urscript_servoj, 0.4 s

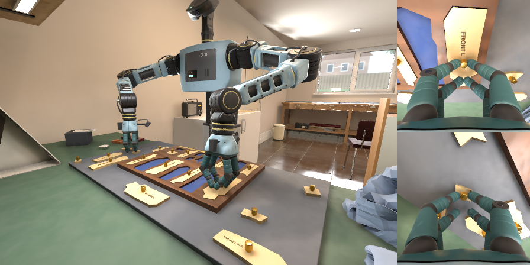R joints 68 45 -99 104 68 -71 14, 418 -171 39, 0 -1 -100, 65 76 -1, 13, tips 18 -14 131, 19 15 131, -19 15 131, -19 -16 131. L joints 55 64 -79 95 -112 65 123, 478 344 48, 13 1 -99, 2 100 1, 10, tips 19 13 131, 19 -13 131, -19 -8 128, -19 7 129. Torso joints 766. Base. Camera 866 580 281, -77 -60 -20, -62 79 0
servoj([1.1852, 0.7917, -1.7224, 1.8097, 1.1873, -1.2389, 0.2438]) # right
rq_move(225) # right
set_thumb([0.018, -0.014, 0.131]) # right
set_index([0.019, 0.015, 0.131]) # right
set_middle([-0.019, 0.015, 0.131]) # right
set_ring([-0.019, -0.016, 0.131]) # right
servoj([0.9640, 1.1164, -1.3834, 1.6536, -1.9558, 1.1340, 2.1502]) # left
rq_move(233) # left
set_thumb([0.019, 0.013, 0.131]) # left
set_index([0.019, -0.013, 0.131]) # left
set_middle([-0.019, -0.008, 0.128]) # left
set_ring([-0.019, 0.007, 0.129]) # left
set_torso([0.766])
set_base([0.000, 0.000, 0.0000])

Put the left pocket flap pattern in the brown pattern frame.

rq_move(255) # right
set_thumb([0.018, -0.011, 0.131]) # right
set_index([0.019, 0.010, 0.130]) # right
set_middle([-0.019, 0.010, 0.130]) # right
set_ring([-0.019, -0.010, 0.130]) # right
servoj([0.9924, 1.1439, -1.3611, 1.6847, -1.9316, 1.1737, 2.1395]) # left
rq_move(215) # left
set_thumb([0.019, 0.016, 0.130]) # left
set_index([0.019, -0.017, 0.131]) # left
set_middle([-0.019, -0.014, 0.129]) # left
set_ring([-0.019, 0.014, 0.129]) # left
